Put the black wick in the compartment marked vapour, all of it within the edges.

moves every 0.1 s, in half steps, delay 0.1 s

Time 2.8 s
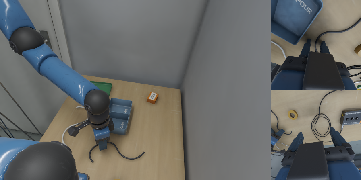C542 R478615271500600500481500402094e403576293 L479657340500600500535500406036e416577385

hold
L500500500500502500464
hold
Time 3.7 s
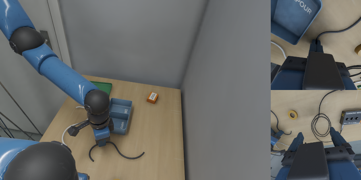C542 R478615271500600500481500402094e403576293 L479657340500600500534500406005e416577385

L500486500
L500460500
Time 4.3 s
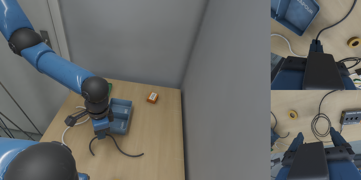C542 R478615271500600500481500402094e403576293 L479642341501600499535499406005e414579387

L500408500500496498500
L502408500495496495500
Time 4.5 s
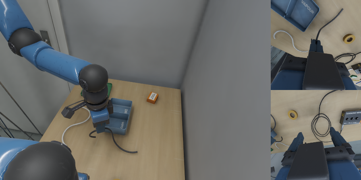C542 R478615271500600500481500402094e403576293 L479632341501600500536499407005e414579387

L503408505491496490500
L504408513492496486500
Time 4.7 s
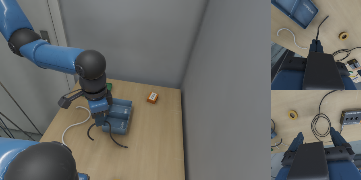C542 R478615270500600500481500402094e403576293 L480622341504600497537496407005e413579387

L504414523492498486500
L506424534490498486500
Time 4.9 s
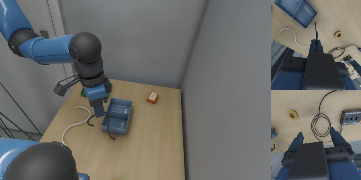C542 R478615270500600500481500402094e403576293 L480614342508600495538492408005e412580388

L507438540490496486500
L509454544493496485500
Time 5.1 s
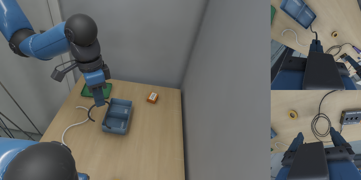C542 R478615271500600500481500402094e403576293 L481604346515598490538485409005e412581390

L507472542496496489500
L503490539499496494500
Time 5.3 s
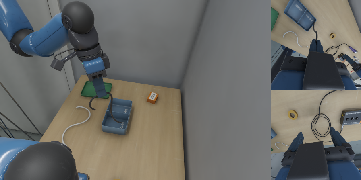C542 R478615271500600500481500402094e403576293 L482600351521597488539480410005e410582393

L503498531501498496500
L503500521
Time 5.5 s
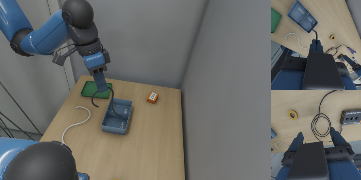C542 R478615271500600500481500402094e403576293 L482599354522597488539480410005e409583395

L502500513500500498500
hold
